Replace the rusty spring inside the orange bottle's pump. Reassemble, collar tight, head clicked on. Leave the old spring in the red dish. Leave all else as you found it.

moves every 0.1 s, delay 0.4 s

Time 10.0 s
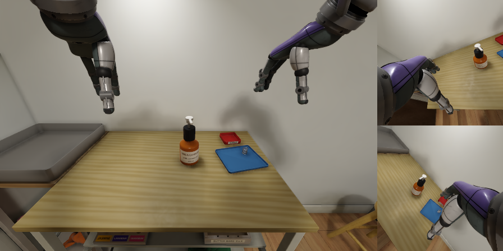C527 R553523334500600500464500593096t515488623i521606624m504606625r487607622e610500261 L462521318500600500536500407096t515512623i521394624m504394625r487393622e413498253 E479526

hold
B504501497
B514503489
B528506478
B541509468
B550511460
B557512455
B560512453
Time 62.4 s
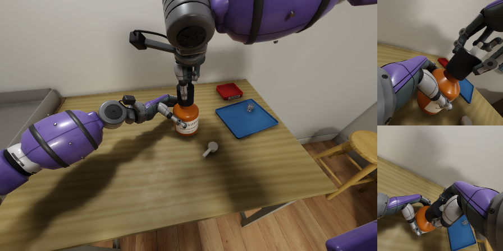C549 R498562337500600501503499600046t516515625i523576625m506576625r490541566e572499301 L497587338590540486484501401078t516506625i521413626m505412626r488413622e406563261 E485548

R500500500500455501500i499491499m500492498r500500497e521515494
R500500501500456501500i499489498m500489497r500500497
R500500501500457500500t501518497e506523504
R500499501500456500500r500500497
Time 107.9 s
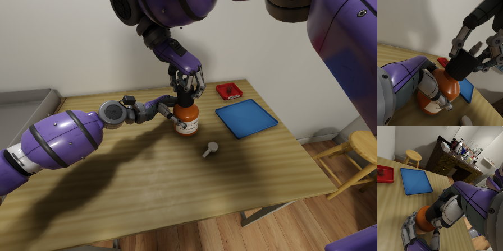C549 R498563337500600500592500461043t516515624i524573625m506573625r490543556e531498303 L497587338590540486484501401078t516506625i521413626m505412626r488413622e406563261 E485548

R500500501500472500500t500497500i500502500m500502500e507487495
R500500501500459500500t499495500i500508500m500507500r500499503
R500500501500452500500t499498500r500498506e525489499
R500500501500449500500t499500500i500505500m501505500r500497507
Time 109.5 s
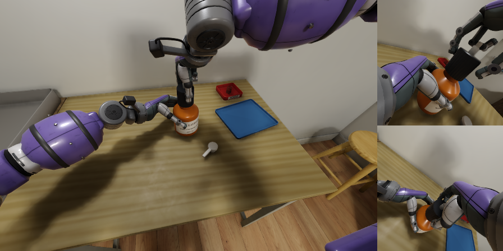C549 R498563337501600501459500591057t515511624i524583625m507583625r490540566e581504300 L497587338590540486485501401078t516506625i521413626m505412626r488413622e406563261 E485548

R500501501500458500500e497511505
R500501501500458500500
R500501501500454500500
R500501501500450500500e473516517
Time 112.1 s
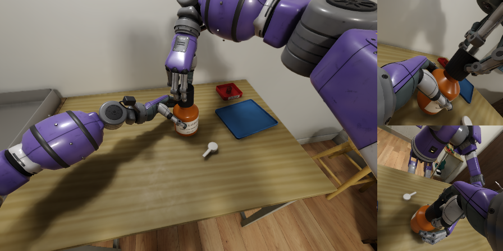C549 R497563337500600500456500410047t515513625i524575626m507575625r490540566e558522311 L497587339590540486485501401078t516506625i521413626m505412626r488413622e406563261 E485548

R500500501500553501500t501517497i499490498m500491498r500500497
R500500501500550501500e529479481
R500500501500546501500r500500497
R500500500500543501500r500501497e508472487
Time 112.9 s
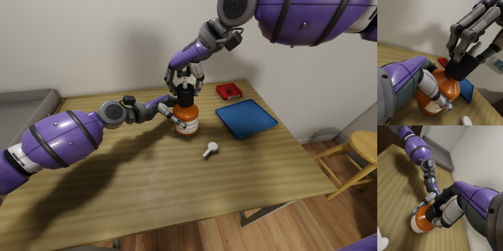C549 R497563337501600500406501534043t515516624i524574625m507575625r490540560e587508298 L497587339590540486484501401078t516506625i521413626m505412626r488413622e406563261 E485548

R500500501500553500500
R500500501500555500500r500501499 Li500519498m499510499r499504500
R500500501500556500500e452487513
R500500501500556499500e448483509
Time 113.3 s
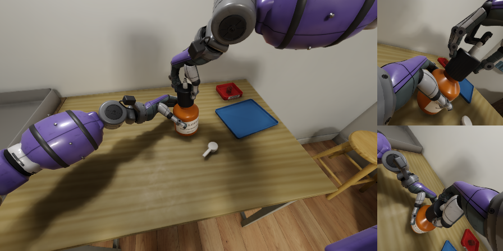C549 R497563337500600500445500584043t514517624i524574625m507575625r490542557e583508300 L497587338590540486484501401078t516506625i521413626m505412626r488413622e406563261 E485548

R500500500500557499500
R500500500500556499500e450493504
R501501500499556499500e450487498
R500501500499557499500e451486494
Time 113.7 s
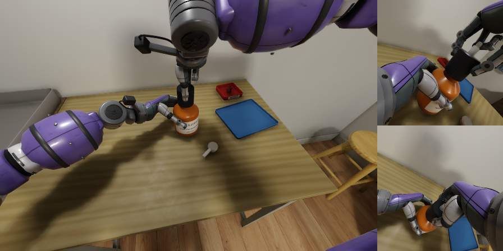C549 R498563337499600500523500597043t514516624i524574625m507575625r490543556e564503305 L497587338590540486484501401078t516506625i522413626m504412626r488413622e406563261 E485548

R500500499499557500500
R500500499499550500500e472508500
R500500500499541500500e477504498
R499500500500534500500
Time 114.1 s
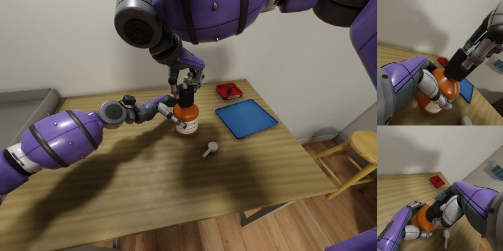C549 R498563338500600500587500549043t514516624i524574625m506575625r490543556e543498305 L497587338590541486484501401078t516506625i522413626m504412626r488412622e406563261 E485548

R500501499500531500500e482496495
R500501500499526500500t503518497e475484487
R499500500500521500500e475484485
R499499501501512500500
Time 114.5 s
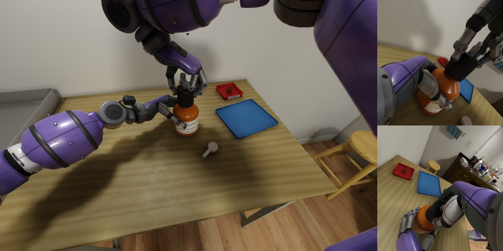C549 R498563337500600500598500482043t514516624i524574625m506575625r490543556e534501305 L497587338590540486484501401078t516506625i522413626m504412626r488412622e406563261 E485548

Re495497497
hold
hold
R500500500t502513499i499493499m500494499
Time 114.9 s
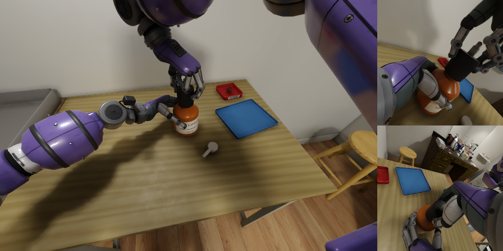C549 R498563337500600501585500448043t515516624i524574625m506575625r490543556e525496300 L497587338590540486484501401078t516506625i522413626m504412626r488412622e406563261 E485548

R500500500499499500500t501504500i500498500m500498500
R500500500499497500500t500499500i500501500m500501500
R500500500500493500500t500499500i500501500m500501500e505500502
R500500500500483500500t499498500i500502500m500502500e514500503
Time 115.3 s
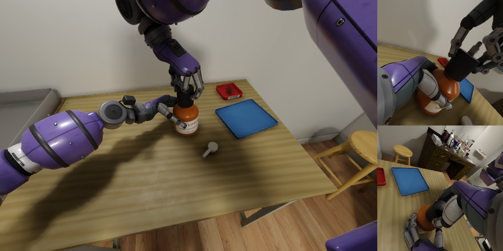C549 R498563337500600501585500447043t515516624i524574626m506575625r490543556e524496300 L497587339590540486484501401078t516506625i522413626m504412626r488412622e406563261 E485548

R501501501500471500500t500498500i500502500m500502500e518500505
R501501501500459500500t500495500i500507500m500506500r500499502
R500501501500450500500r500499505e526492502
R499499500500446500500t500498500i500504500r500498506e534495504
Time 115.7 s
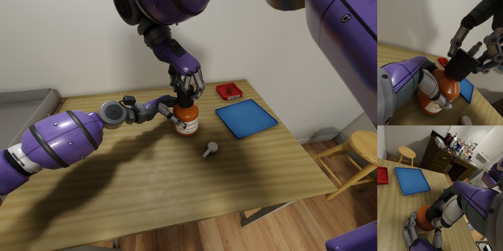C549 R498563337500600500591500459047t515514624i524576626m506577625r490543556e527496301 L497587338590540486485501401078t516506625i522413626m504412626r488412622e406563261 E485548

R500500501500446500500r500498506
R500500501500447500500t500501500r500499505e540497501
R499500500500446500500e547506503
R500500501500447500500r500500502e552515504
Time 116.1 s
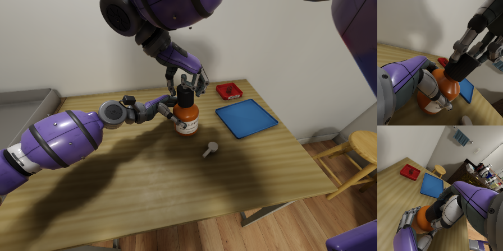C549 R498563337500600500596500528057t515510624i524583626m506582625r490541560e538493302 L497587338590540486485501401078t516506625i522413626m504412626r488412622e406563261 E485548

R500500501500447500500
R500501501500446500500
R500501500500445500500e552514490
R501501500499448500500
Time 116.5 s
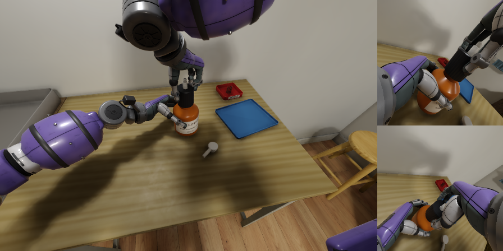C549 R498563337500600500546500589057t515511624i524583626m506583625r490540565e558495303 L497587338590541486485501401078t516506625i522413626m504412626r488412622e406563261 E485548

R500500500499448500500e539516489 Li498520498m500510499r501505500
R500501501499452501500
R500501502499457501500
R500501502500459501500
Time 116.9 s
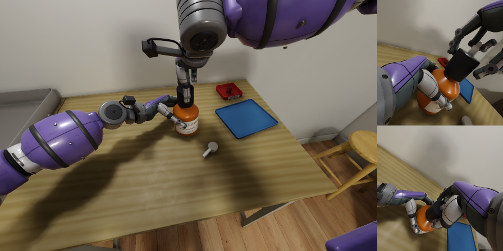C549 R497563337501600500467500595057t515511624i524583626m506583625r490540566e579501300 L497587338590540486485501401078t516506625i522413626m504412626r488412622e406563261 E485548

R500501501500458501500e502513503
R500500501500459500500
R500500501500456500500
R500501500500451500500
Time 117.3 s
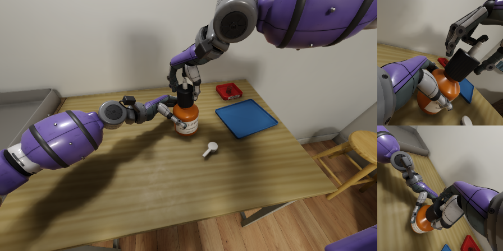C549 R497563337500600500415500553057t515511624i524583626m506583625r490540566e587509298 L497587338590540486485501401078t516506625i521413626m504412626r488412622e406563261 E485548

R500501500500448500500e468514518
R500501500500447500500
R500501500500444500500
R500501500500444499500e445503514
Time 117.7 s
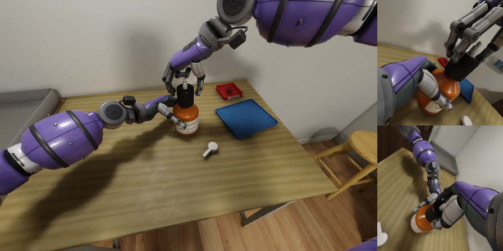C549 R497563337500600500401500489057t515511624i524583626m506583625r490540566e582517303 L497587338590541486485501401078t516506625i521413626m504412626r488412622e406563261 E485548

R499500500501451499500
R499500500501463499500
R501501500501475499500
R501500501501489499500
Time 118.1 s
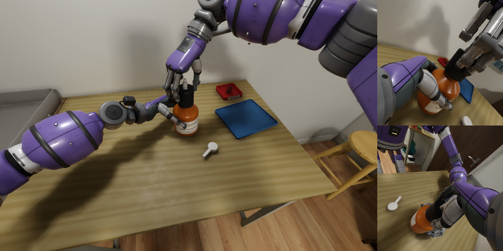C549 R497564337499600499439499420057t515511624i524583626m506583625r490540566e562520310 L497587338590540486485501401078t516506625i521413626m504412626r488412622e406563261 E485548

R500500501500497499500
hold
hold
R501500500501501499500t500505500i500495500m500495500
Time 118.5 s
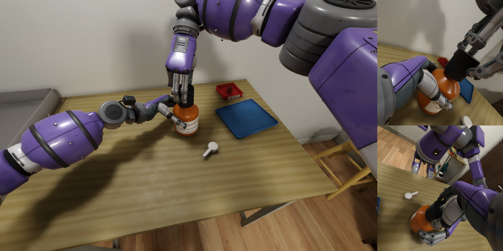C549 R497563337499600500474500403057t515511624i524583626m506583625r490540566e551521311 L497587338590540486485501401078t516506625i521413626m504412626r488412622e406563261 E485548

R501500500501502500500
R500500501500504500500t500505500i500495500m500495500
R500501501500507500500t500504500i500494500m500495500
R500501500500517500500t500499500i500494500m500495500
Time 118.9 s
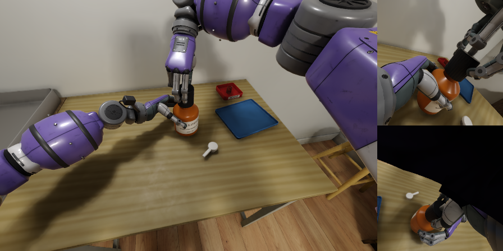C549 R497563337500600500474500403055t515512624i524582626m506582625r490540566e551520311 L497587338590540486485501401078t516506625i521413626m504412626r488412622e406563261 E485548

R500500500500528500500t500499500i500498500m500499500e529498497
R501500501500540500500t501515498i499493499m500494498r500500499
R500501502500549500500t503532493i498487497m499488496r500500497e549497490
R500500502500553501500t504540487i497480494m499481493
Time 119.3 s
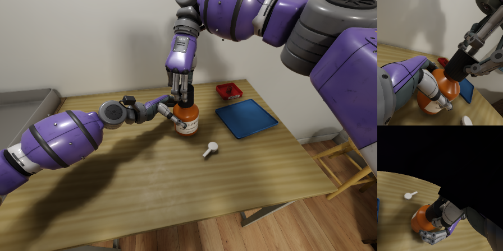C549 R498563337500600500461500408046t515514625i524575626m506576626r490540566e555521311 L497587338590540486485501401078t516506625i521413626m504412626r488412622e406563261 E485548

R500500501500553501500t504538488i497479494r500500497e545489482
R500500501500553501500t504539487i498477494m500478493r500500497
R500500501500552501500t503539487i498477494m500479493e529478481
R500500501500547501500r500500497
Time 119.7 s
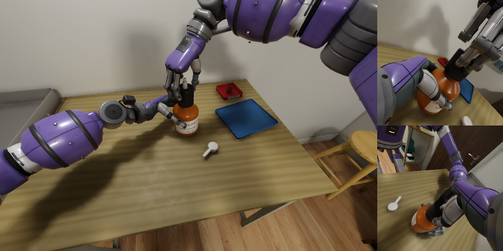C549 R497564337501600500412501452042t515518624i524575626m506575625r490540563e574519307 L497587339590541486485501401078t516506625i521413626m504412626r488412622e406563261 E485548

R500500501500543501500e508473487
R501500501500541501500r500501497
R500500500500540500500e497492499
R500500501500541500500e492504506
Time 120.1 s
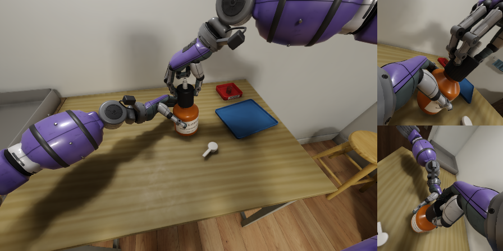C549 R497564337501600500403501526042t515517625i525574625m507575625r490540560e586511299 L497587339590540486485501401078t516506625i521413626m504412626r488412622e406563261 E485548

R500500501500546501500r500501499
R500500501500550500500
R500500501501552500500
R500501501501554500500t505540486r500501499e454485511
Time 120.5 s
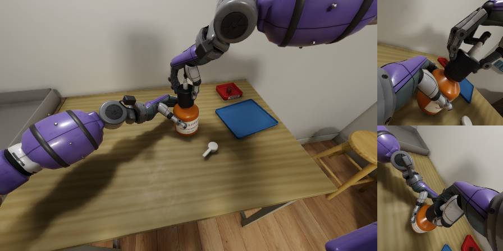C549 R498564337501600499436501577042t514517624i525573625m507575625r490541557e585506298 L497587338590540486484501401078t516506625i521413626m504412626r488412622e406563261 E485548

R501500501500554500500
R501500501500554500500e450493508
R501501501501554499500e451492504
R501500500501554499500
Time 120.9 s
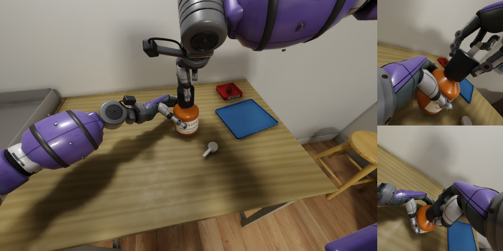C549 R498564337500600500507500600042t514517624i525573625m507575625r490542556e570500303 L497587338590540486484501401078t516506625i521413626m504412626r488412622e406563261 E485548

R501500500500552500500e460503502
R501501500500552500500e463500498
R500500500500549499500
R500500500500541499500t506540486i497479494
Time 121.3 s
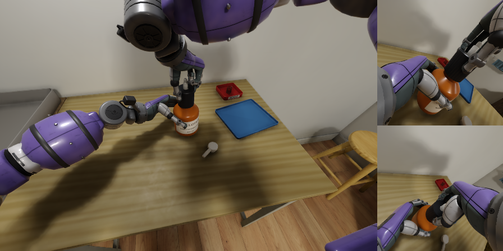C549 R498564337500600500578500563042t514517624i525573625m507575625r490543556e549498305 L497587338590540486484501401078t516506625i521413626m504412626r488412622e406563261 E485548

R500500500500534500500e484506500
R500500500501527500500
R500500500501521500500e490499498
R500500500500516500500e488493495
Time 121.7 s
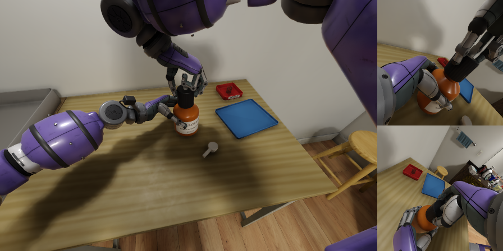C549 R498564337500600500600500497042t514517624i525573625m507575625r490543556e537501305 L497587338590540486484501401078t516506625i521413626m504412626r488412622e406563261 E485548

R500500500499513500500e483487491
R500500500500513500500e483487490
R500500500500514499500e483490489
R500500501500513500500e482492490
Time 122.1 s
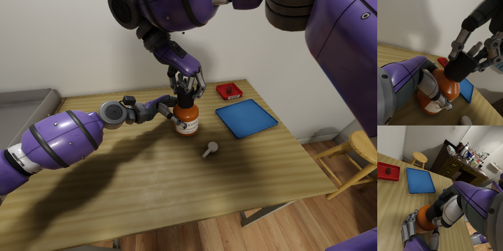C549 R498564337500600500593500464042t515517624i525573625m507575625r490543556e531500304 L497587338590540486484501401078t516506625i521413626m504412626r488412622e406563261 E485548

R500500501500509500500
hold
Rt508540486
hold
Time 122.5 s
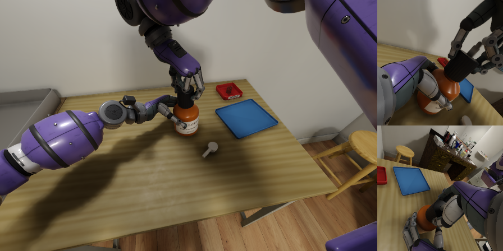C549 R498564337500600500584500446042t514517624i525573625m507575625r490543556e524495300 L497587338590540486484501401078t516506625i521413626m504412626r488412622e406563261 E485548

Rt507536489i497481495m499481494
Rt503517497i498491498m499491498
Rt499500500i500501500m500501500
R500500500500498500500t499499500
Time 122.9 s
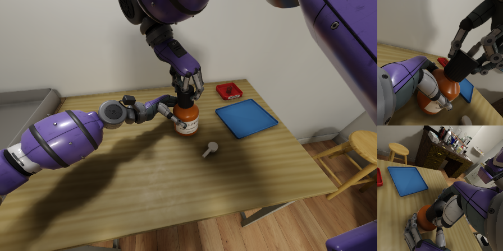C549 R498564337500600500582500443042t514517624i525573625m507575625r490543556e523495299 L497587338590540486484501401078t515506625i521413626m504412626r488412622e406563261 E485548

R500500500500495500500t500499500i500502500m500502500
R500500500500486500500t500499500i500502500m500502500e507499503
R500500500500476500500t500497500i500504500m500504500e514500506
R500501501500464500500t500493500i500507500m500507500r500498504e522499506
R500501501500454500500t501496500i499506500m500505500r500497506e526496505
R500500501500448500500t501499500m500502500r500498507e531496505
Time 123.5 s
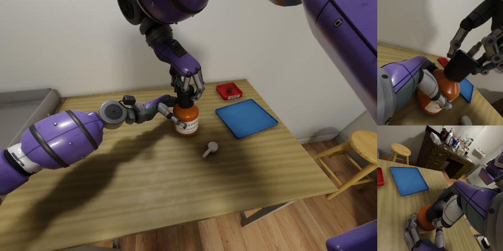C549 R498564337500600500586500448047t514514624i525576626m507577625r490543556e525495300 L497587338590540486484501401078t515506625i521413626m504412626r488412622e406563261 E485548

R500499501500447500500i499501500r500500506
R500500501500448500500
R500500500500449500500t501501500m499500500e541500502
R500500500500449500500r500500501e548513506
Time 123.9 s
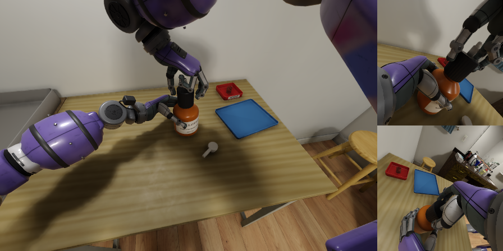C549 R498564337500600500600500504059t514509624i525582626m507583625r490540560e536494302 L497587338590540486484501401078t515506625i521413626m504412626r488412622e406563261 E485548

R500501501500449500500
R500500501500455500500
R499500500500465500500e536513499
R500500500500479501500
